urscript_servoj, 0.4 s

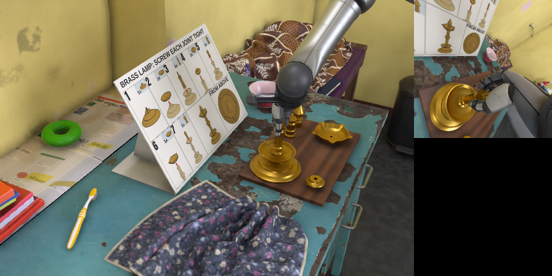R joints 111 41 37 92 84 82 -32, 487 -303 132, 0 0 -100, -17 -99 0, 29, tips 13 18 105, 18 60 106, 4 60 105, -10 61 102. Torso joints 813. Base. Camera 750 629 734, -8 -83 -55, -100 9 1
servoj([1.9298, 0.7083, 0.6474, 1.6125, 1.4586, 1.4235, -0.5582])
rq_move(163)
set_thumb([0.013, 0.018, 0.105])
set_index([0.018, 0.060, 0.106])
set_middle([0.004, 0.060, 0.105])
set_ring([-0.010, 0.061, 0.102])
set_torso([0.813])
set_base([0.000, 0.000, 0.0000])

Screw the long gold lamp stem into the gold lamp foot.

servoj([2.1786, 0.9567, 0.3902, 1.9729, 0.8445, 0.9509, -1.1497])
set_thumb([0.013, 0.018, 0.104])
set_base([0.000, 0.000, -0.0003])
